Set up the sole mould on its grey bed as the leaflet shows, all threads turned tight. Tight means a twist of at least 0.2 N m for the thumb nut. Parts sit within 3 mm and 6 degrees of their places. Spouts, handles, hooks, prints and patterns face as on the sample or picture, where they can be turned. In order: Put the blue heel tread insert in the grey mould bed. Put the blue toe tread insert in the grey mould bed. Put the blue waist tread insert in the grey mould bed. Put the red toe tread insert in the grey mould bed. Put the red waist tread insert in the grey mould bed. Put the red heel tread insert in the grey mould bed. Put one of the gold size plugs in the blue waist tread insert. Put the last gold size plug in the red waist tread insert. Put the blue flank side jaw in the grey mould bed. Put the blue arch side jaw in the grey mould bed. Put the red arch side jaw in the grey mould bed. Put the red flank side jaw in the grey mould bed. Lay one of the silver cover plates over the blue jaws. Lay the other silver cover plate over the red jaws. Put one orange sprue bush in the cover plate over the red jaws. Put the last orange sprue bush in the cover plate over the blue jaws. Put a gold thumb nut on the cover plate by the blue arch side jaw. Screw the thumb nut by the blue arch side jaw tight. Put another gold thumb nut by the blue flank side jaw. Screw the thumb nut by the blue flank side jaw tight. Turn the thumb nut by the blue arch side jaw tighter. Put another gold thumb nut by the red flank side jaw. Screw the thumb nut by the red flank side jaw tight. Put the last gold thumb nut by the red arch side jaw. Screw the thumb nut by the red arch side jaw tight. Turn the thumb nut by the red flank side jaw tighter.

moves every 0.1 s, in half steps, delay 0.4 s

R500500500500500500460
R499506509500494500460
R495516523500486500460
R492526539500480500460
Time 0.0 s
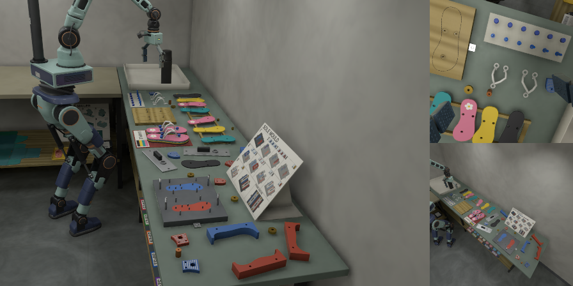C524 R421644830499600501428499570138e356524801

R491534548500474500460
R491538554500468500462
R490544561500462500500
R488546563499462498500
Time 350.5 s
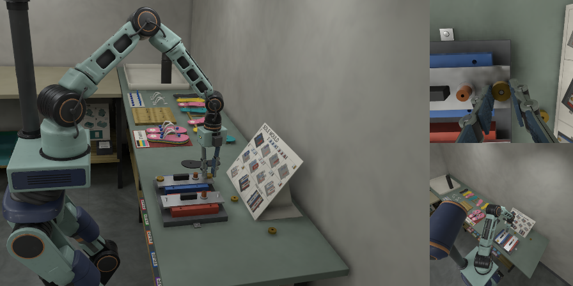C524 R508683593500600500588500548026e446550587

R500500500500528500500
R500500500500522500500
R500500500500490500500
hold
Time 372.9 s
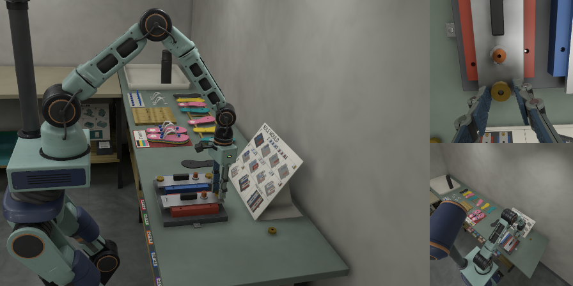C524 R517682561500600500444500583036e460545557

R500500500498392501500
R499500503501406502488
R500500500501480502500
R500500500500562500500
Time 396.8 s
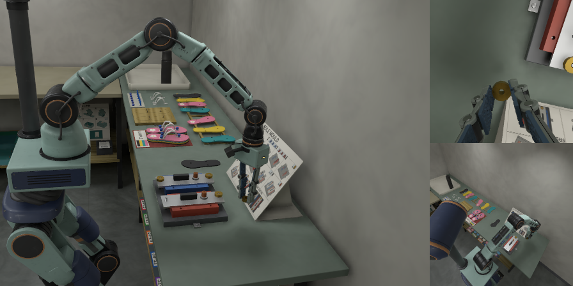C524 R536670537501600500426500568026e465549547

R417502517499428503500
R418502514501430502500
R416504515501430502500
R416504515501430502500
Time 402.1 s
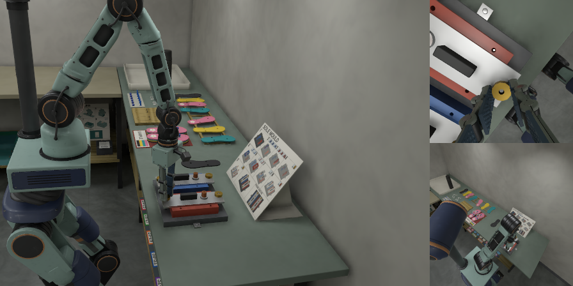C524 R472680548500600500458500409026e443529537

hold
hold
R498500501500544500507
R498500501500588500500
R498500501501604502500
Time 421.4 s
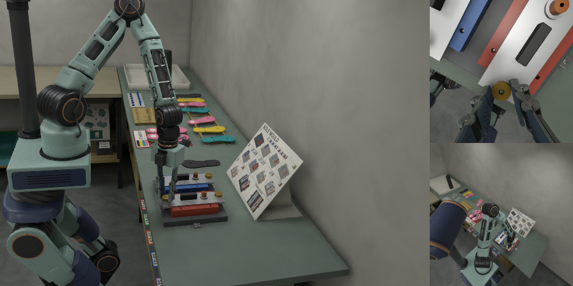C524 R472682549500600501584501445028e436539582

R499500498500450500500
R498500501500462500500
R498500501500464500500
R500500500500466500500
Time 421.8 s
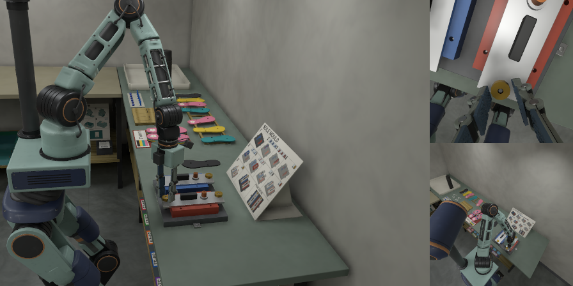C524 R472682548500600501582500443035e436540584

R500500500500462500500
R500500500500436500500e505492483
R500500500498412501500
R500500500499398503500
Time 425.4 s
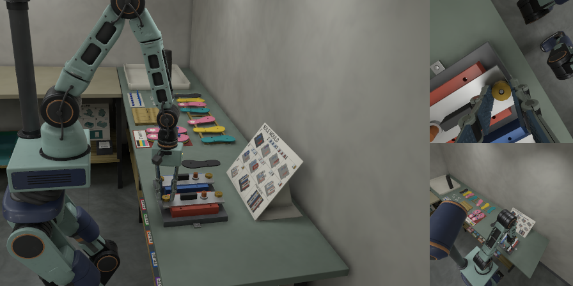C524 R472682548500600501400500506028e443529547

R502500499500598500500
R502500499500574500500
R502500499500546500500
R502500499500536500500
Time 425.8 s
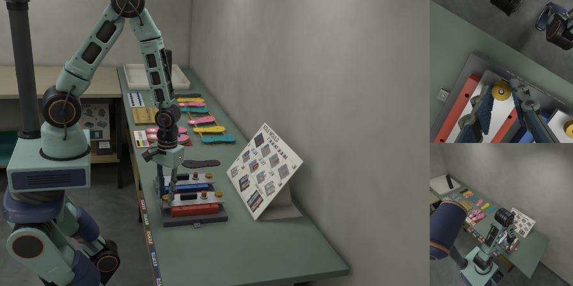C524 R472682548500600501418500557028e442529551

R502500499500534500500
R501500497500534500500
R501500497500538500500
R501500497500562500500
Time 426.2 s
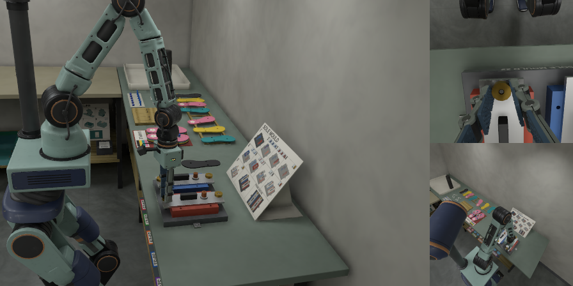C524 R472682548500600501456500590028e441530556

R501500497500584500500
R501500497500572500500
R501500497499548498500
R501500497499538498500e497504520
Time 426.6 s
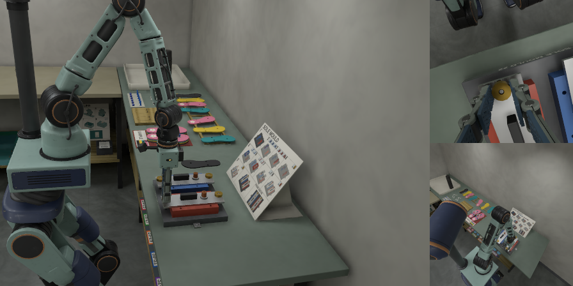C524 R472682548500600501485499599028e441531559

R501500497500534500500
R501500497500534500500
R501500497499534498500
R501498497497534499500
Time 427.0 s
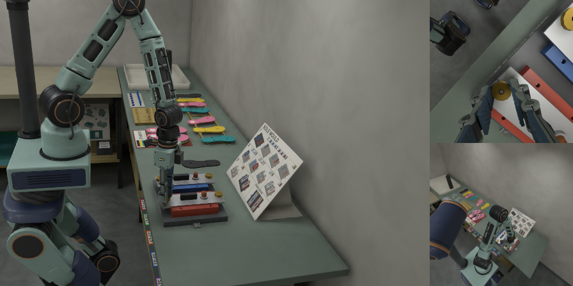C524 R472682549500600501532499595028e440532563

R501498497500534500500
R501498497500534500500
R501498497500534500500
R501498497499532498500
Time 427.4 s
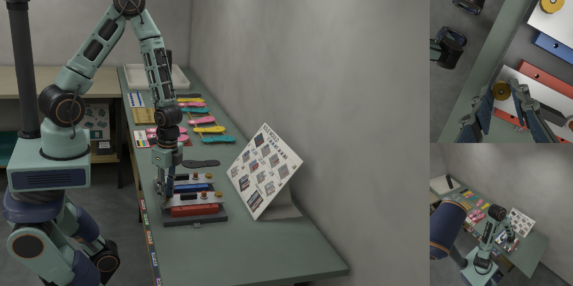C524 R472682549500600501556499583028e440533567

R501498497497538499500
R501498497498562501500
R501498496500584500500
R501498496499572498500
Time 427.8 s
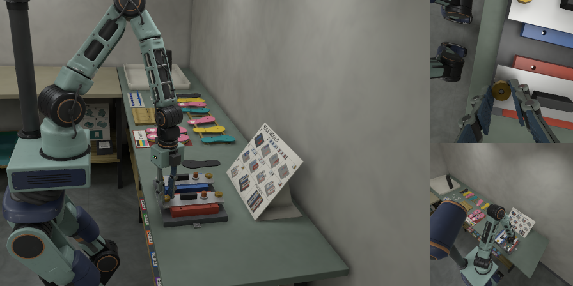C524 R472682549500600501575499566028e439534569

R501498497499550498500
R501498497497538499500
R501498497500534500500
R501498496500534500500e495508517
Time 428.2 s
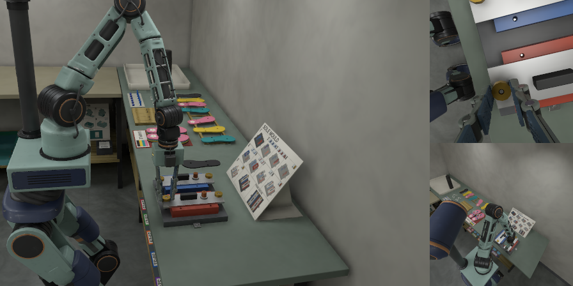C524 R472682549500600501597500523028e438535574

R501498496499538498500
R499498498497562499500
R499498498498584501500
R499498498500574500500
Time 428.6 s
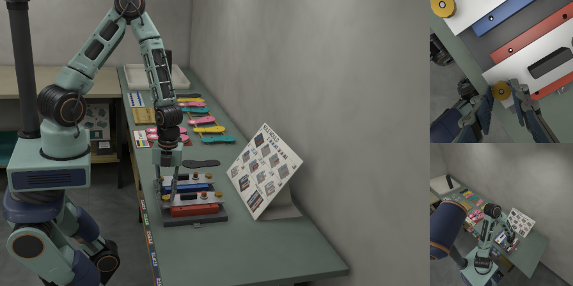C524 R472682549500600501600500494028e438537577

R499498496500548500500
R499498498500538500500
R499498498498534501500
R499498498498534501500
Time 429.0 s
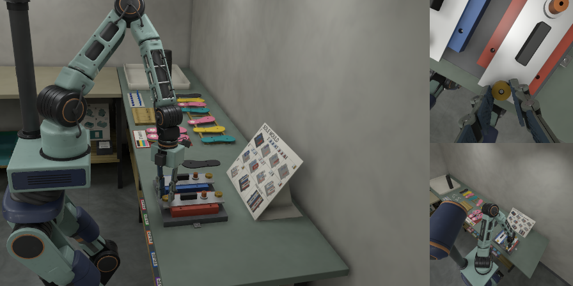C524 R472682549500600501585501447028e436540583

R499498498500530500500
R499498498499520498500
hold
hold
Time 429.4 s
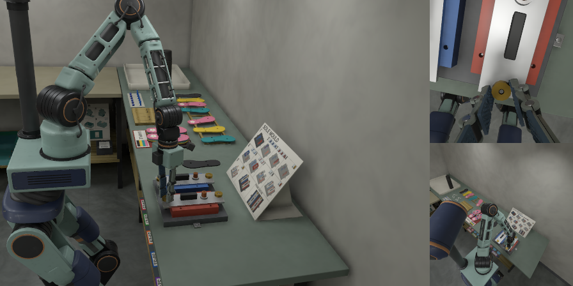C524 R472682549500600501566501425028e436541585

R499498498498454501510e502496493
R499498498498408501508
R499500498498392501500
R499500498500390500500e506482464
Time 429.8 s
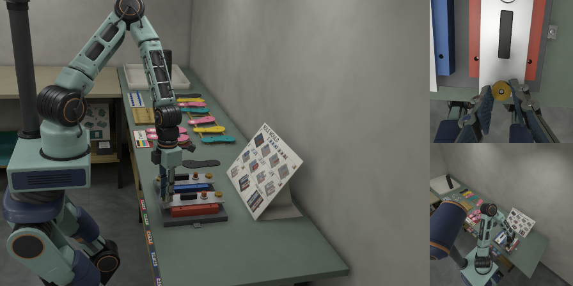C524 R472682549500600501556501417028e436542586

R500500500501390502500
R498500501499390503500
R501500502500392500500
R500500500500392500500
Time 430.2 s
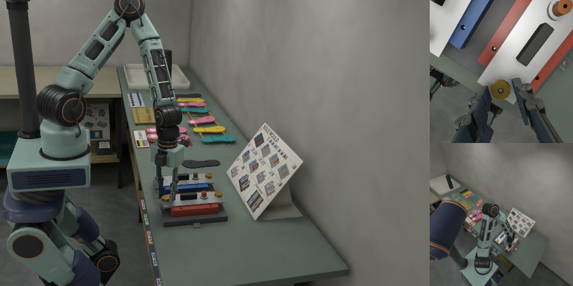C524 R472682548500600500595500468036e437539582

R500500500500390500500
R500500500500390500500
R500500500500392500500e508490468
R500500500501392502500
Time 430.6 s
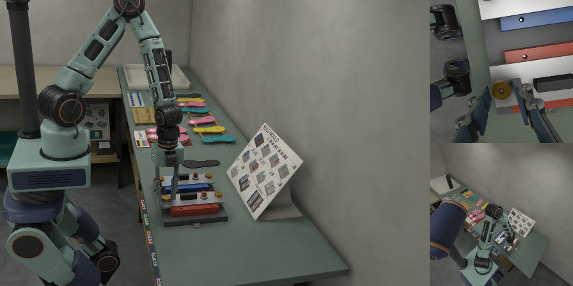C524 R472682548500600500588500547036e438535574

R500500500499392503500
R500500500500392500500
R500500500500392500500
R500500500500392500500
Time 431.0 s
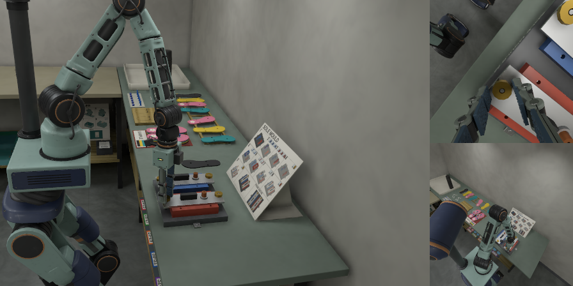C524 R472682548500600501525499597036e440532565

R501500502500392500500
R498500501500392500500
R500500500500392500500
R500500500500408500488
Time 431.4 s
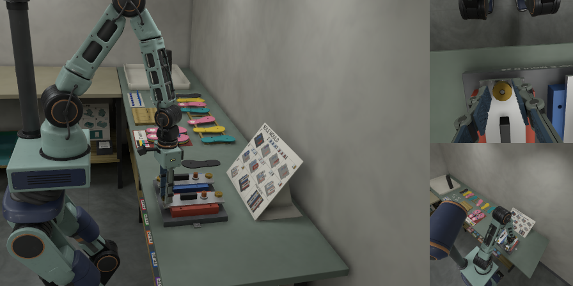C524 R472682548500600500446500584036e441530557

R500500500500482500500
R500500500500562500500e496502525
R500500500500598500500
R500500500500606500500
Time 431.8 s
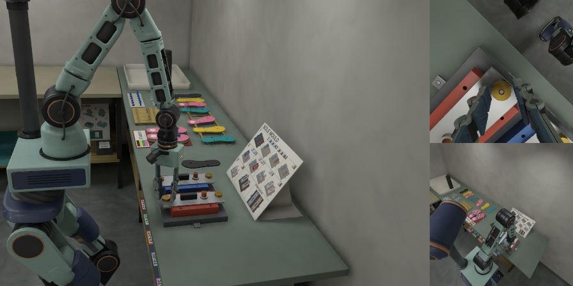C524 R472682548500600500402500518036e442529549

R502500499500606500493
R502500499500602500504
R502500499500602500500
R502500499500604500500
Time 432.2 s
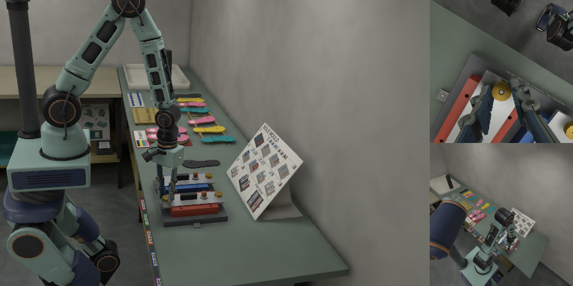C524 R472682548500600501418500557028e442530552

R501500497500606500500e493510541
R501500497499604498500
R501500497499604498500
R501500497499604498500
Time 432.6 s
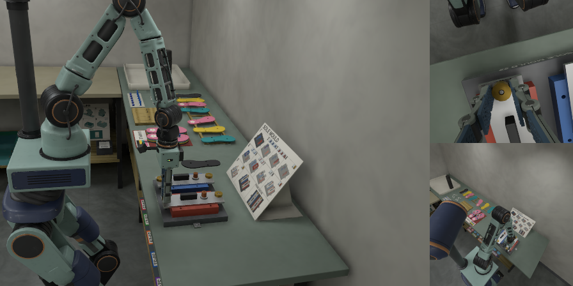C524 R472682548500600500482499598028e441531559

R501500497500604500500
R501500496500604500500
R501500496497604499500e493518545
R501500496497604499500
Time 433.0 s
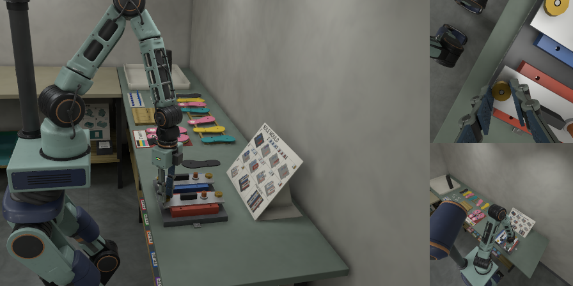C524 R472682549500600501558499582028e440533567

R501500496497604499500
R501500496500604500500
R501498496500604500500e489524542
R499498496498604501500
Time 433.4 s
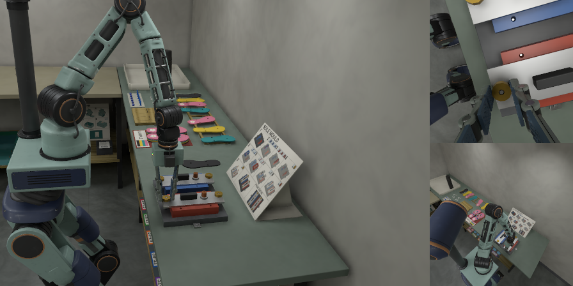C524 R472682549500600501598500517028e438536575

R499498496498604501500
R499500496497604499500
R499500496497604499500
R499498496498604501500
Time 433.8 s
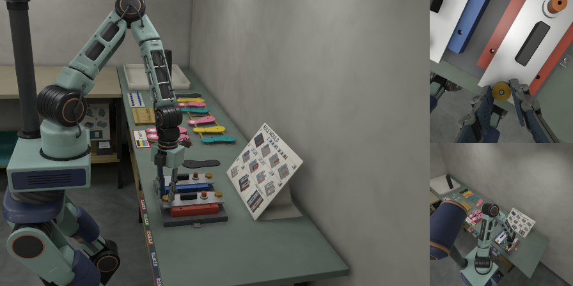C524 R472682549500600502582501443028e437540583

R499498496498606501500
R497498497500590500510e493522528
R497498499500514500507
R497500499498442501500
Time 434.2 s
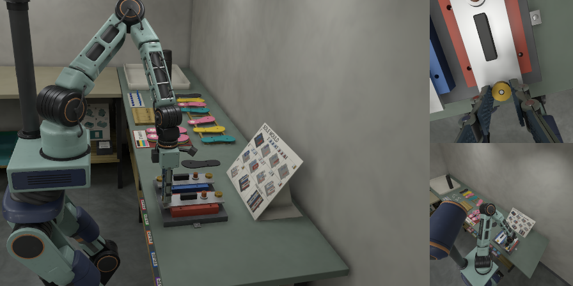C524 R472682549500600501518501402028e435545590

R500502500498428501500
R500500500498450501500
R500500500500462500500
R500500500500464500500
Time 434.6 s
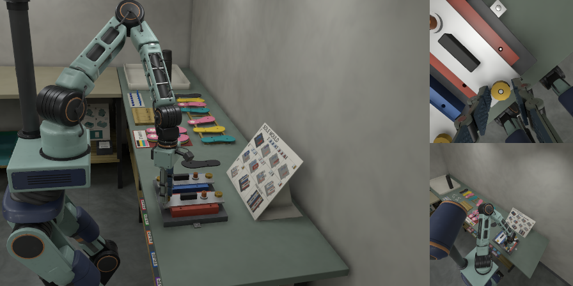C524 R472682548500600501484501401035e434548594

R499500498500466500500e502496495
R498500501500460500500
R500500500500436500500
R500500500500410500500
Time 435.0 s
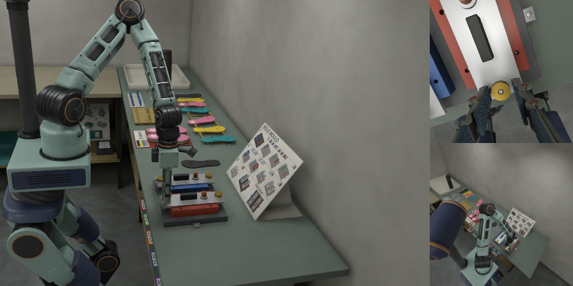C524 R472682548500600500523500403035e435545591

R500500500501396502500
R500500500498392501500e506482470
R502500499500394500500
R498500501500392500500
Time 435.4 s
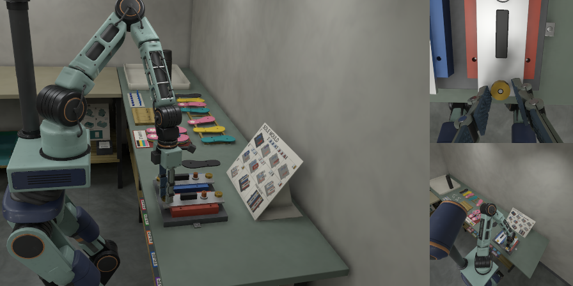C524 R472682548500600500560500420035e436543588

R499500498500394500500
R500500500498392501500e505486466
R500500500499394503500
R500500500501392502500
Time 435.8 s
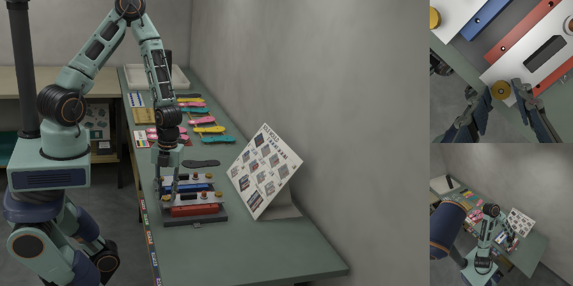C524 R472682548500600501599500488035e437539581

R500500500501392502500
R500500500500410500489e505490471
R501500502500484500500
R500500500500562500500
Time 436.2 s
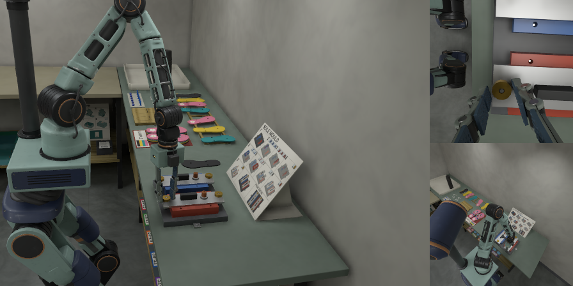C524 R472682548500600500577500564035e439535573

R499500498500600500500
R499500498500608500500
R499500498500608500496
R500500500500490500500
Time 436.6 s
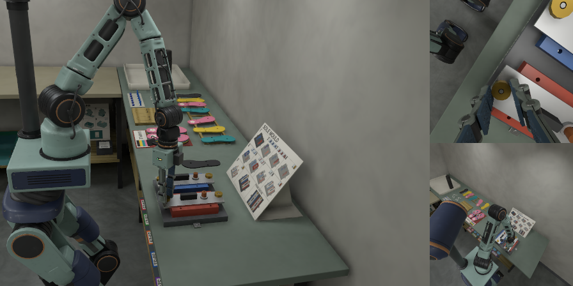C524 R472682548500600500551500586028e440533567

hold
hold
hold
hold
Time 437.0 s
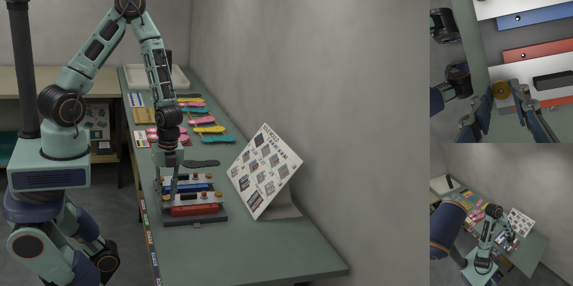C524 R472682548500600501594500534029e439536575

R500500500500502500490
R500500500500502500490
R500500500500500500490
hold
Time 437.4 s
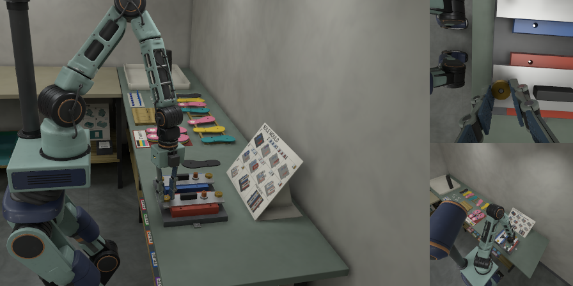C524 R472682548500600501583500556026e439535571

R500500500500502500500
R500500500500510500500
R500500500500522500500
R500500500500530500500
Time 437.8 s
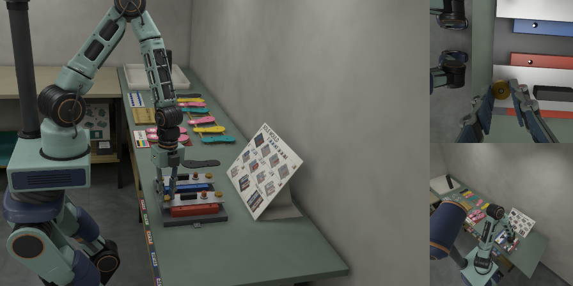C524 R472682548500600501583500556026e439535571

R500500500500532500500
R500500500500498500500
hold
hold
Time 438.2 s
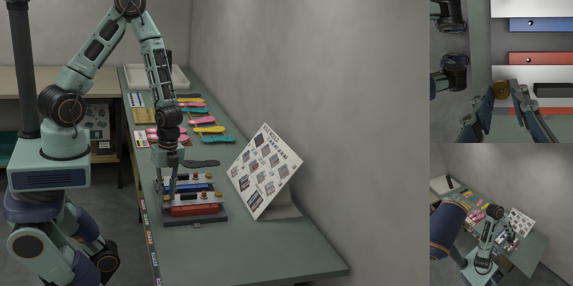C524 R472682548500600501588500548026e439535572

hold
hold
R500500500500498500510
R500500500500498500509
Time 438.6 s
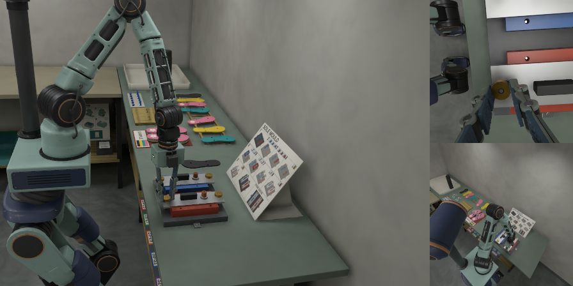C524 R472682548500600501589500546026e439535572

hold
hold
R500498500
R500480500
R500460500500498500503
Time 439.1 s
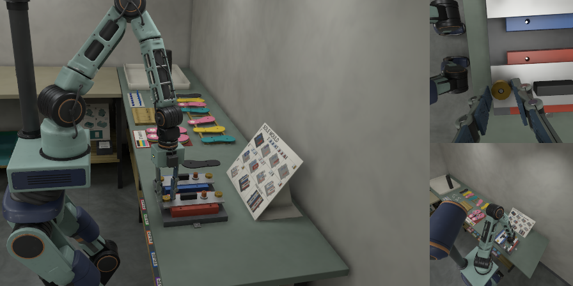C524 R472682548500600501589500546035e439535572

R505456502500488500500
R510468503500476500500
R518482504498458501500
R524494507498442501500
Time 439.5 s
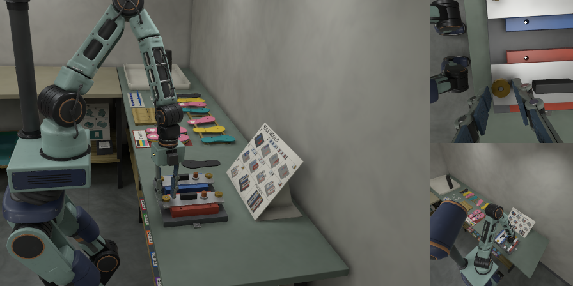C524 R472679548500600501588500547035e438534572

R529500509501428502500
R535500509501416502500
R537500510500410500500e519506489
R536500513500408500500
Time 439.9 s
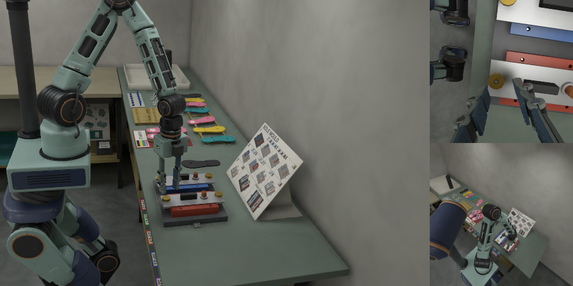C524 R475673549500600501575500566038e432530571

R536500513500404500500
R539500509500404500500
R540500511500404500500
R538498512500406500500
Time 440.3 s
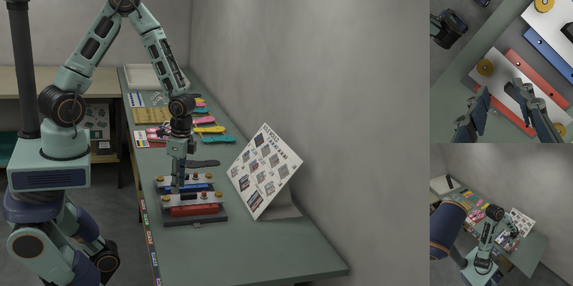C524 R482673551499600500520500598038e436531568

R537498510500406500500
R538500512500404500500e521508482
R538502512500406500500e522510484
R536502513500406500500e522510479
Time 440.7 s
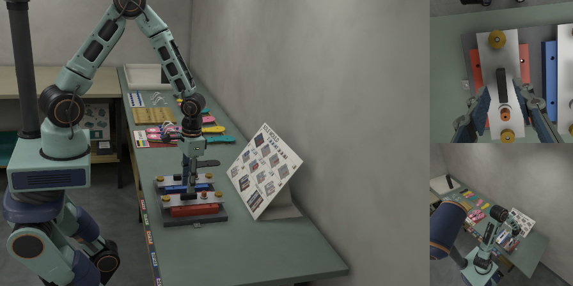C524 R491673554499600500451500587038e440532563

R536500511502408499500e523508475
R537500510502406499500
R537500510500404500500
R537500510500406500500
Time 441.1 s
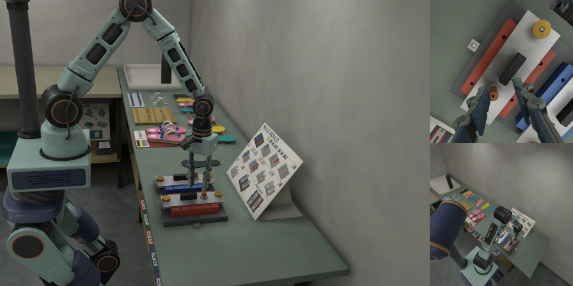C524 R499673556499600499406500533038e445534559

R538500512500408500500
R536502511500412500500
R530500508500422500500
R526502508500434500500e516514486
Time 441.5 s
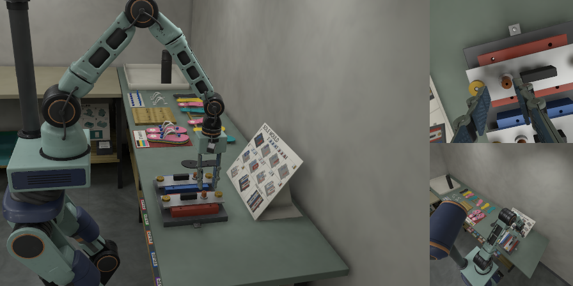C524 R507673558500600500407500463038e450536553

R517510507500454500500e515514495
R510520505500474500500e516516497
R504518501502488499500e512512498
R502508499502496499500e504504499
